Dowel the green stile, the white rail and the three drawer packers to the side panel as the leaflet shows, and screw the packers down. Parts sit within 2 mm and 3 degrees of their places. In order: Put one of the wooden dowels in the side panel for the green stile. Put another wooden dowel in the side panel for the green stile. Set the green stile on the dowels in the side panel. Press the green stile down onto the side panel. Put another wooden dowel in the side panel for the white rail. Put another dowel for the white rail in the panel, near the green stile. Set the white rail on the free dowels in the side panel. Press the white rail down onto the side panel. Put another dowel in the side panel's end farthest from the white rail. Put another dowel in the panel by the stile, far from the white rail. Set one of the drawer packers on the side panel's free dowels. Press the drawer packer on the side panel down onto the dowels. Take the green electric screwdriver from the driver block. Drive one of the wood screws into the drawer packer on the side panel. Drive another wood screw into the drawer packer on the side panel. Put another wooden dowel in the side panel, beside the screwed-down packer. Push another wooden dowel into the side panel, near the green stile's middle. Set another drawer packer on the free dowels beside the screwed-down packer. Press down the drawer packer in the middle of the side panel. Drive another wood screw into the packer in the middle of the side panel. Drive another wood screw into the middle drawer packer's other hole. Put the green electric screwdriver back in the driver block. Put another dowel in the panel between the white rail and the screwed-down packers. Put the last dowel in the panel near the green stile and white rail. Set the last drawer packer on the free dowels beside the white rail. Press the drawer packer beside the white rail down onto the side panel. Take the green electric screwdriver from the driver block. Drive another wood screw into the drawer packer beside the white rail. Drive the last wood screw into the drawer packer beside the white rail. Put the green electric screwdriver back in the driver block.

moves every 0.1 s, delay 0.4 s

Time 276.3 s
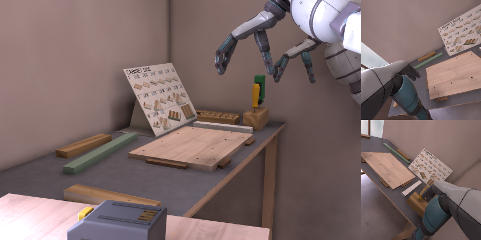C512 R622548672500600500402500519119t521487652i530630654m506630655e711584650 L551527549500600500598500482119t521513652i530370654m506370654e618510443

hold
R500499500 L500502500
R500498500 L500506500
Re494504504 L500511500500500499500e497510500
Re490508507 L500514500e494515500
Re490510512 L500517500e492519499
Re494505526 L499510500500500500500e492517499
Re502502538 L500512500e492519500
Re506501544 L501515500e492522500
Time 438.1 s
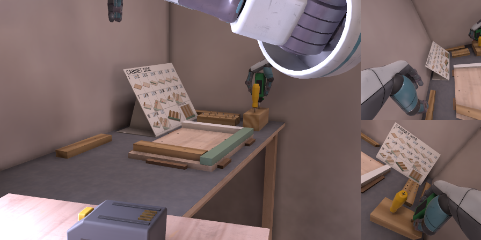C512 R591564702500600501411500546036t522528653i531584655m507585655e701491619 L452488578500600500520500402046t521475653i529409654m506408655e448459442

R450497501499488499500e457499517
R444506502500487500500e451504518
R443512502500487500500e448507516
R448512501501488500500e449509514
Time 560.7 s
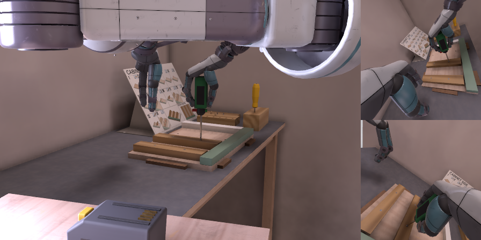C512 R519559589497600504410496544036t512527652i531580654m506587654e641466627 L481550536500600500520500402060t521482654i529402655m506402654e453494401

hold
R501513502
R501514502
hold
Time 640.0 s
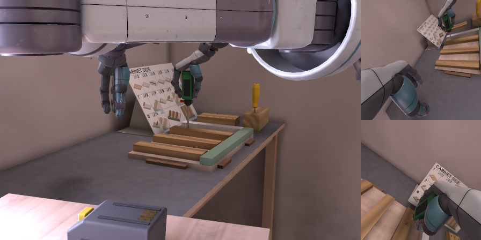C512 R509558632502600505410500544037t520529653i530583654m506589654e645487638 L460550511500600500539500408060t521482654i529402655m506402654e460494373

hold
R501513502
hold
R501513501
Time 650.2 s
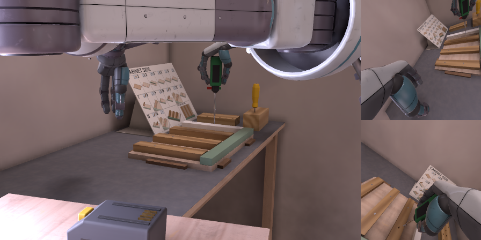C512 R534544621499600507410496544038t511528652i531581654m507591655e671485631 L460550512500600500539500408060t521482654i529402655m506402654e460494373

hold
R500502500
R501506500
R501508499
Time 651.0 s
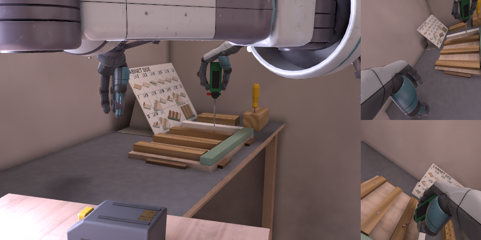C512 R534549620500600505410497544038t511528652i531581654m507591655e670487632 L460551512500600500539500408060t521482654i529402655m506402654e460493373

R500500500
hold
hold
R500505499
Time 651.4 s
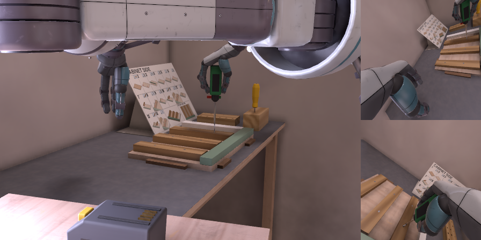C512 R534551620500600506410497544038t511528652i531581654m507591655e670487632 L460551512500600500539500408060t521482654i529402655m506402654e460493373

R500512499
R500516500
R500515501
R500513500
R501511499t506533491
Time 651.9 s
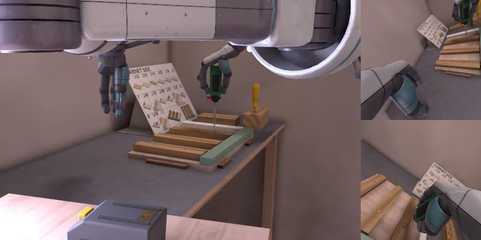C512 R534552620499600506410497544038t511528652i531581654m507591655e670488632 L460550512500600500539500408060t521482654i529402655m506402654e460493373

R501512500
R501512501t514534491m499485496
hold
R501512501
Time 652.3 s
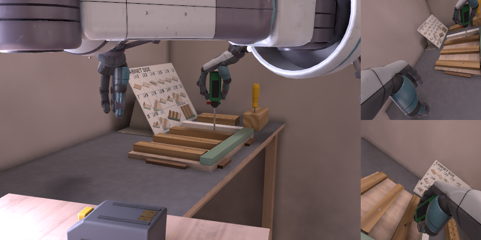C512 R533557620499600506410497544037t510528652i531580654m507591655e670490632 L460550512500600500539500408060t521482654i529402655m506402654e460493373

R501513501
hold
R501513502
hold
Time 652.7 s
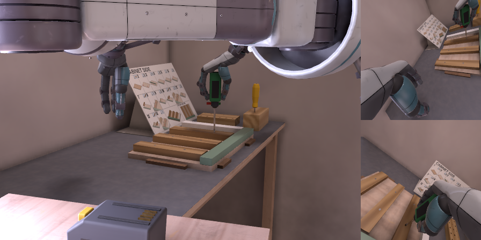C512 R533558619499600507410496544037t513528652i531581654m507590654e669490632 L460551511500600500539500408060t521482654i529402655m506402654e460493373

R501513502
hold
R501513502
hold
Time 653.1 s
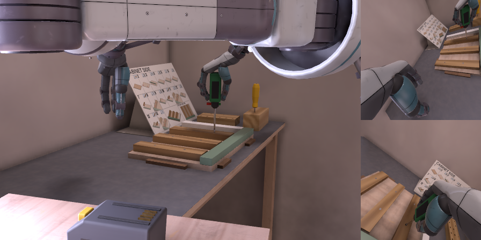C512 R533558619500600507410497544037t514528652i531581654m506590654e669490632 L460551511500600500539500408060t521482654i529402655m506402654e460493373

R501513502
hold
R501513501
R501513501
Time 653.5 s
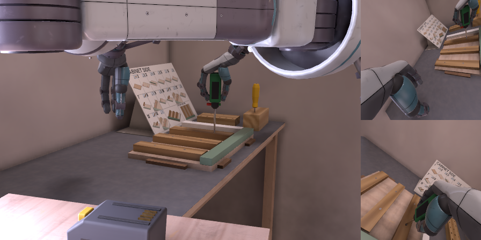C512 R534558619500600507410497544037t514528652i531581654m506590654e669490632 L460550511500600500539500408060t521482654i529402655m506402654e460493373

hold
R501513502
R501513502
R501513502
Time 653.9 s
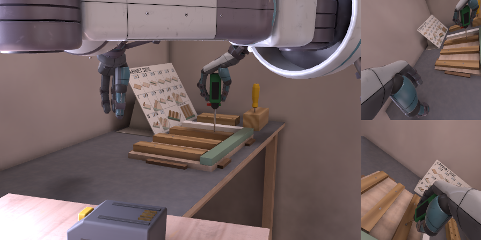C512 R534559619500600507410497543037t514528652i531581654m506590654e669491632 L460550511500600500539500408060t521482654i529402655m506402654e460493373

R501513501
R501513501
R501513501
R501514502
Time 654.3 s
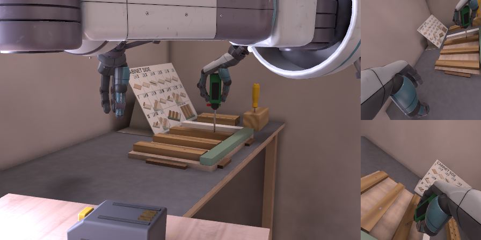C512 R534559619500600507410497543037t513528652i531581654m506590654e669491632 L460550511500600500539500408060t521482654i529402655m506402654e460493373

hold
hold
R501514501e498501500
hold
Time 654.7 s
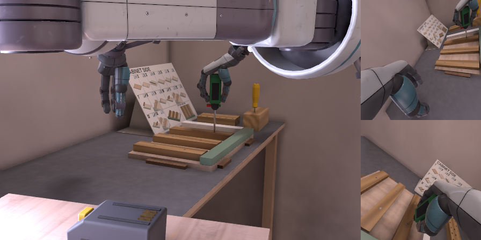C512 R533559619500600507410497543037t513528652i531581654m506590654e669491632 L460550511500600500539500408060t521482654i529402655m506402654e460493373

hold
R501514502
hold
R501514502
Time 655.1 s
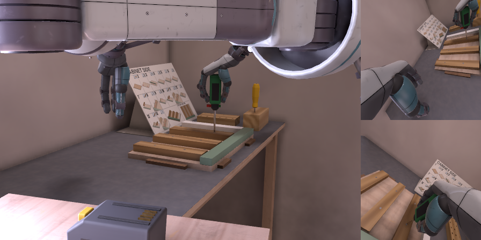C512 R533560619500600507410497543037t513528652i531580654m507590654e669491632 L460550511500600500539500408060t521482654i529402655m506402654e460493373

hold
hold
hold
hold
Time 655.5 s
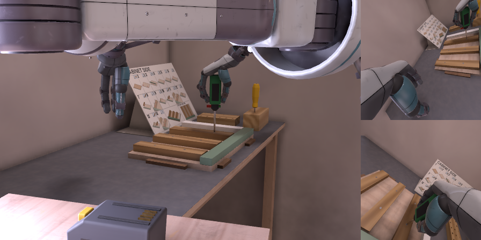C512 R533560619500600507410497543037t512528652i531580654m507591654e669490632 L460550511500600500539500408060t521482654i529402655m506402654e460493373

hold
hold
hold
R501507501
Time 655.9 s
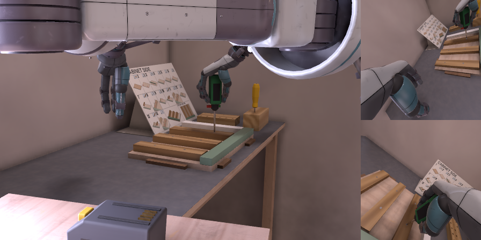C512 R533561619499600507409496542036t505529651i532578653m507592655e669490632 L460550511500600500539500408060t521482654i529402655m506402654e460493373

R501502501
R501499501
R501494501t514534491
R501486500
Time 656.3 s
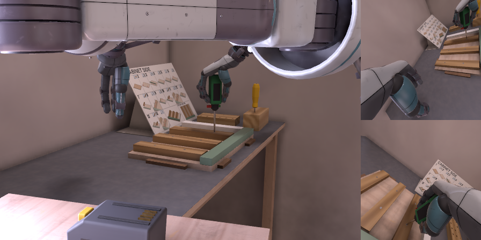C512 R533561619499600507409496542036t504529651i532577653m507592655e669490632 L460550511500600500539500408060t521482654i529402655m506402654e460493373

R500476501t508535490m501487496
R502463508500502500500
R505455519500503500500t506535490e510485496
R510466537500506500500e514488494
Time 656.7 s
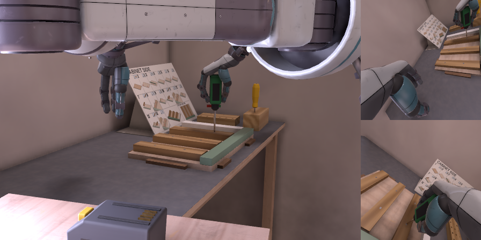C512 R534560620500600506410497543038t513527652i532580654m505590655e670490632 L460550512500600500539500408060t521482654i529402655m506402654e460494373

R514485552500509499500t505534490e516496494
R516495562500511500500
R518501562500511500500
R521502560500511500500t505534491
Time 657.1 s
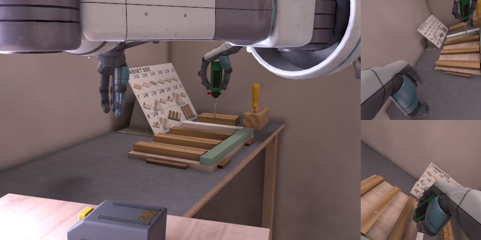C512 R535546623499600506411497546038t512527652i532580654m505591655e672486631 L460550512500600500539500408060t521482654i529402655m506402654e460494373

R525500558501511500500
R530499555501511500500e515502493
R535499553502511500500e519501491
R539499549502511500500t506532491m502484495e520503490
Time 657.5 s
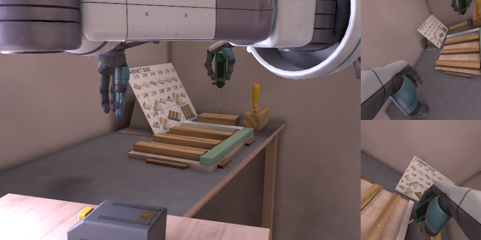C512 R541542647500600505419497558037t510528652i532580654m505591655e678486629 L460550512500600500539500408060t521482654i529402655m506402654e460494373

R544500546502511500500e522505488
R548500541502511500500
R550500539502511500500
R551500537502511500500
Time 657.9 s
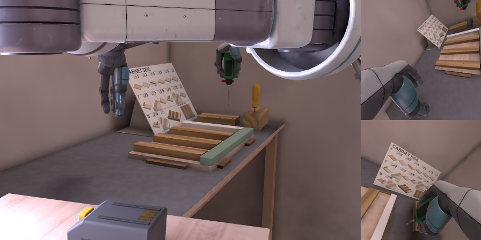C512 R553542670501600506429497570037t508529651i532579654m505592655e685488626 L460550512500600500539500408060t521482654i529402655m506402654e460494373

R549501535501510500500
R538507526501508500500
R524514517501505499500
R511515507
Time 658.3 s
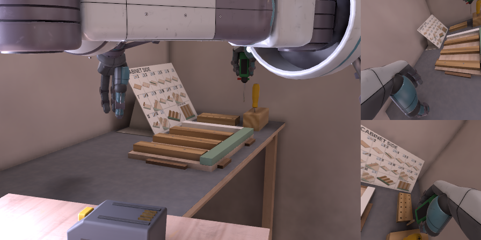C512 R573542688502600507441495580036t505529651i532578653m507592655e695490620 L460550512500600500539500408060t521482654i529402655m506402654e460494373

R503511503
R500505500501500500500
hold
R500499499
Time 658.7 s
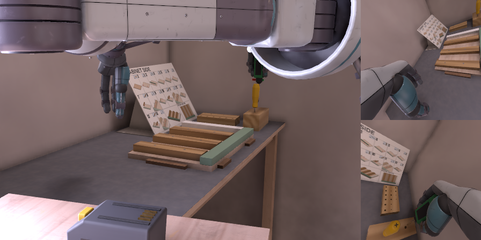C512 R589545700502600508450495587036t505529651i532578653m507592655e701492616 L460550512500600500539500408060t521482654i529402655m506402654e460494373

hold
R500501499
R501504500499499501500
R502508500499497502500
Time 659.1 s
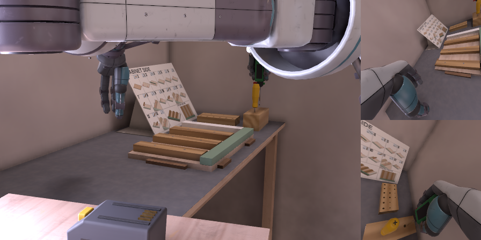C512 R590548701503600508450494587036t505529651i532578653m507592655e702493615 L460550512500600500539500408060t521482654i529402655m506402654e460494373

R502512501
R501512500
R500508499
R499502499
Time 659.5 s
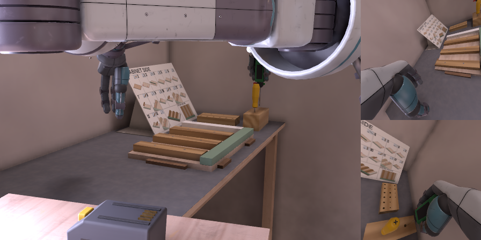C512 R590549701502600508450494586036t505529651i532578653m507592655e702493615 L460550512500600500539500408060t521482654i529402655m506402654e460494373

hold
hold
hold
hold
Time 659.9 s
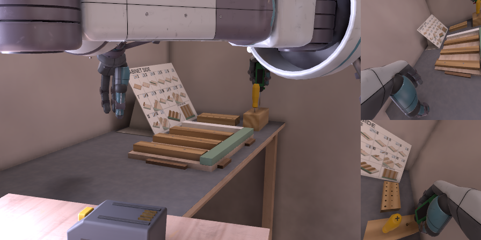C512 R590554701501600507448494585036t505529651i532578653m507592655e703494615 L460550512500600500539500408060t521482654i529402655m506402654e460494373

R500506500
R500515500
R500525500
R500529500
R500524499
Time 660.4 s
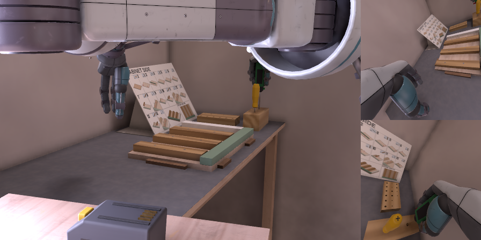C512 R590554701501600508448494585036t505529651i532578653m507592655e703494615 L460550512500600500539500408060t521482654i529402655m506402654e460494373

R500515499
R500506499
hold
hold
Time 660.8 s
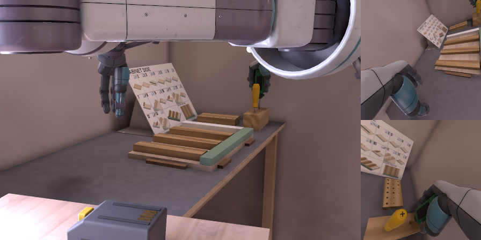C512 R590563701501600507448494585036t505529651i532578653m507592655e702495615 L460551512500600500539500408060t521482654i529402655m506402654e460494373

hold
R500501500t506524495i498487496m500488497
R500502500t502508499i499496499m500496499
Rt500499500i500501500m501500500
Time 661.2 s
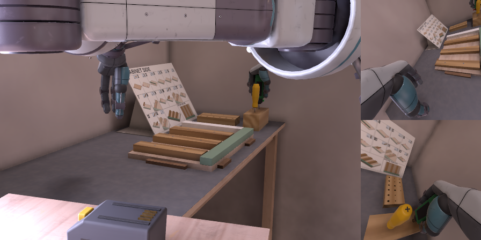C512 R590568701501600508448494585036t505529651i532578653m507592655e701495616 L460550512500600500539500408060t521482654i529402655m506402654e460494373

Rm500501500
Rt501500500i500501500
Rt501500500i500501500m500501500
R500497500t501498500i500503500m500503500
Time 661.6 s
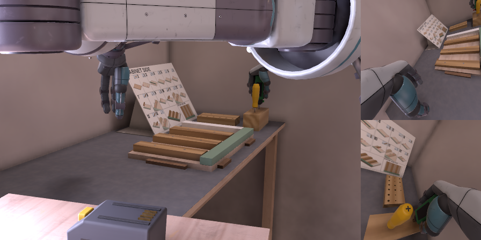C512 R590569701501600508448494585038t504528651i531579654m507593656e701495616 L460551512500600500539500408060t521482654i529402655m506402654e460494373

R500494500t506493501i500510500m500506499
R500490500t512490502i499515501m499508499
R500486499t512490502i499516501m499508499
R500478500t509494501
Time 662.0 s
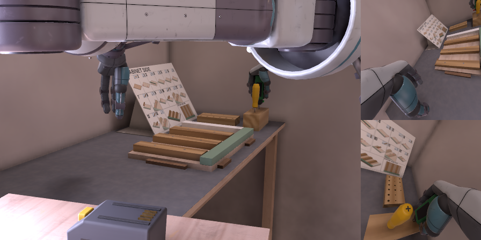C512 R590568701501600508448494585042t505526651i532581654m507595656e701495616 L460551512500600500539500408060t521482654i529402655m506402654e460494373

R500469500i499505500m500501500
R500456500499499500500t503500500m500499500
R500446500m500498500
R502441499m500497500
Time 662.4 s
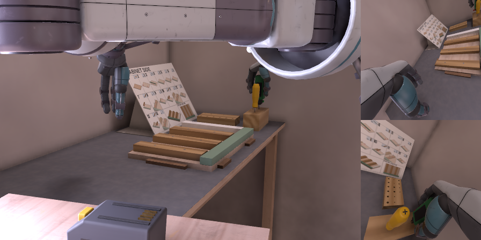C512 R590564701501600508448494585065t517516653i531598655m506604655e702495615 L460551512500600500539500408060t521482654i529402655m506402654e460494373

R506443497500500500500t501500500
R521456489
R537469481
R548480476e535512469 Le501500500
